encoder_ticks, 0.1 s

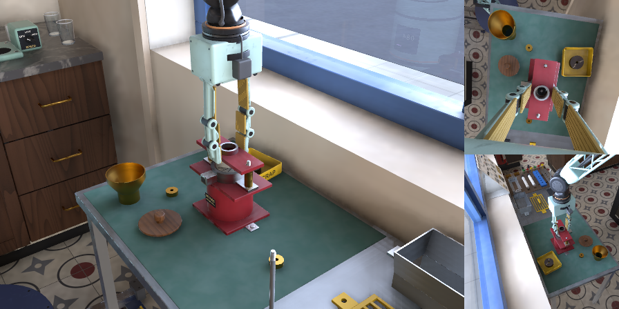R joints 46 40 96 0 44 43, 588 -583 170, 0 0 -100, 100 1 0, 57. Torso joints 163. Base. Camera 67 -1357 677, 49 72 -49, 82 -57 -2
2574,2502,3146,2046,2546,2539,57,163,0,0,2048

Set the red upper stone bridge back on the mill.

2573,2505,3150,2046,2537,2539,48,163,0,0,2048
